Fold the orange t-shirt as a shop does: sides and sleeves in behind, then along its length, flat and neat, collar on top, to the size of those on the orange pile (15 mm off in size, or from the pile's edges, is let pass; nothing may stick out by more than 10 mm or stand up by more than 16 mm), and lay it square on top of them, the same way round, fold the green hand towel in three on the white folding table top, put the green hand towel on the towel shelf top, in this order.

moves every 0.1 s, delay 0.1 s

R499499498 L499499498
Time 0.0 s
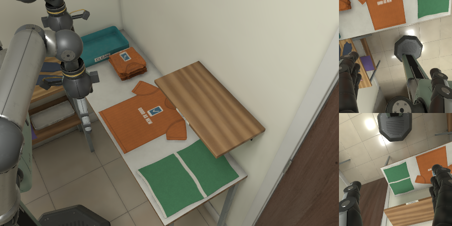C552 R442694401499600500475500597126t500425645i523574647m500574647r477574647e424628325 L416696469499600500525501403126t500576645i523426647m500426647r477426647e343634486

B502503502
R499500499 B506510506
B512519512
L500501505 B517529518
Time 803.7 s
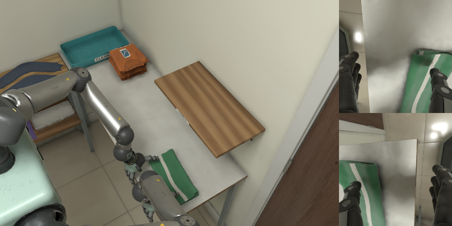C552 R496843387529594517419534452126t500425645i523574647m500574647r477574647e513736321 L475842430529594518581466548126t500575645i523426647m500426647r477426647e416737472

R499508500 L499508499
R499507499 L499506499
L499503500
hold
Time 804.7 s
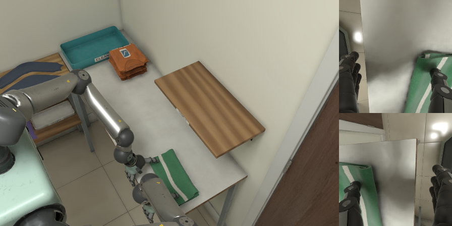C552 R496846387529594517419534452126t500425645i523574647m500574647r477574647e512739321 L475845430529594518581466548126t500575645i523426647m500426647r477426647e416739471

R499500499
L499501500
R499500500 L499501500
R499500500 L499501500
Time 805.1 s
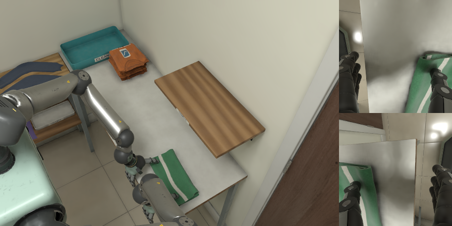C552 R496847387529594517419534451126t500425645i523574647m500574647r477574647e512739321 L475846430530594518581466548126t500575645i523426647m500426647r477426647e416740471

R499500499 L499501499
R500500499 L499501499
hold
hold
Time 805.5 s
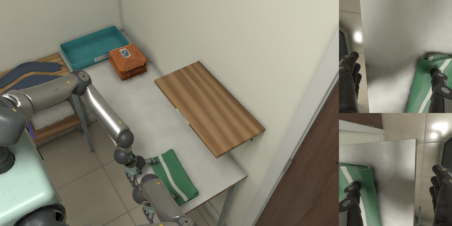C552 R496847387529594517419534452126t500425645i523574647m500574647r477574647e512739321 L475847430530594518581465548126t500576645i523426647m500426647r477426647e416740471

hold
R499501500 L500500500
R499504500501500500500 L500501500
hold
hold
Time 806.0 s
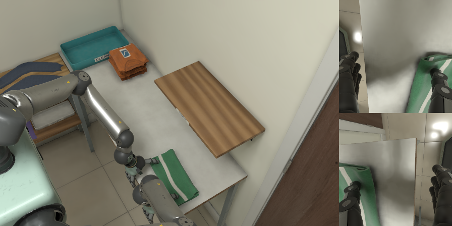C552 R496848387529594518419534452126t500425645i523574647m500574647r477574647e512740321 L475847430530594518581465548126t500576645i523426647m500426647r477426647e416741471

R499499499 L499501499
R498500498500500499500 L497501498
R496501498501500499500 L496501497500500499500
R495501497501500499500t500500499 L496501497
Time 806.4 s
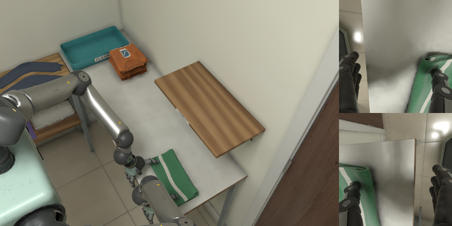C552 R496848387530594518420535452126t500424645i523574647m500574647r477574647e512740321 L475847430530594518580465548126t500577644i523426647m500426647r477426647e416741471

R496500497501500498500 L495501497501500499500t500498501
R496501497 L494501497501500499500t500497501
R495501497501500499500 L494501496501500499500
R495501497501500498500 L495501496501500498500
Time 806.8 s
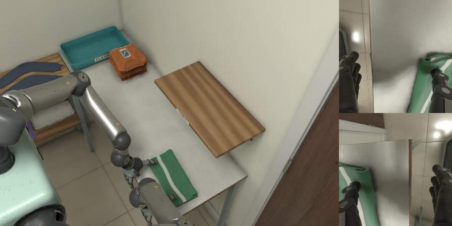C552 R494849386532593520420538452126t500424644i523574647m500574647r477574647e511741320 L473848428532593519580463548126t500577644i523426647m500426647r477426647e415742471

R495501497501500498500t500501501 L494501496501500498500t500496502
R495500497501500498500 L494501497501500499500
R495500497501500498500 L494501497501500498500
R494502496501500498500 L493502496501500498500
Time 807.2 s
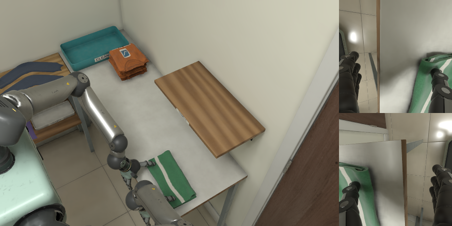C552 R492849385535591521422541453126t500424644i523574647m500574647r477574647e511742320 L471848427535591521578460547126t500577645i523426647m500426647r477426647e414743471

R494502496502500498500 L493502496501500498500
R493501496502500498500 L493501496501500498500t500496502
R494501496501500497500t500502501 L492501495501500498500
R494501497501500497500 L492502495502500498500
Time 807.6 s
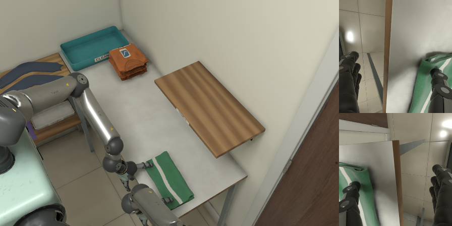C552 R490850384538590523423544454126t500424644i523574647m500574647r477574647e510744320 L468849426538590522577456546126t500576645i523426647m500426647r477426647e412744471

R494501496502500498500 L493502496502500498500
R493501496502500498500 L493502495501500498500t500495501
R493502496501500497500 L493502495501500498500
R493502496501500497500 L493502495501500498500
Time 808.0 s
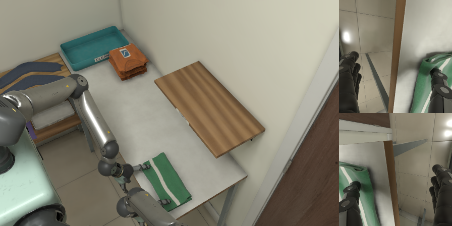C552 R487851382541588525425548455126t500424645i523574647m500574647r477574647e509746320 L465850424541588524575452545126t500576645i523426647m500426647r477426647e412746471

R494502496502500498500 L492502495502500498500
R494501496502500498500 L492502495502500498500
R494501496501500498500 L493502495501500498500
R493502496501500497500t500502501 L493502495501500498500
